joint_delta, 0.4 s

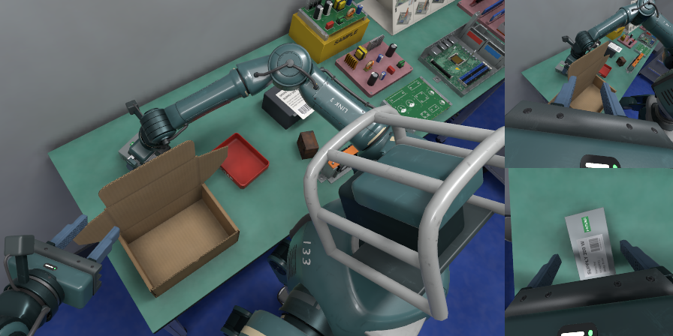R joints 105 5 -121 71 -85 60 67, 593 -13 78, 35 -2 -94, -1 -100 2, 110. L joints 56 50 -2 106 -67 98 -21, 418 236 361, 23 -84 -49, -96 -27 0, 46. Torso joints 376. Base. Camera 145 281 970, 20 -42 -89, -82 -57 9

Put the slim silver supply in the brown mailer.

R490498495496493491502500 B500500500
